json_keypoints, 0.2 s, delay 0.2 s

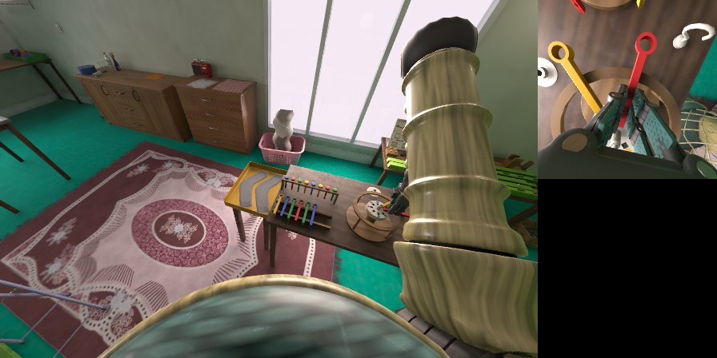R 534 -674 145, -3 -9 -100, -88 47 -1, 11. Base. Head -8 46. Camera 129 -12 872, 69 -10 -72, -14 -99 0
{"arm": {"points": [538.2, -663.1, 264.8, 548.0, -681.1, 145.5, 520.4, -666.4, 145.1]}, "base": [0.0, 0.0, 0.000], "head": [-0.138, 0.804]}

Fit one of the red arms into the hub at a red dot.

{"arm": {"points": [538.5, -662.6, 262.3, 553.2, -683.1, 143.1, 516.0, -663.4, 142.6]}, "head": [-0.135, 0.805]}
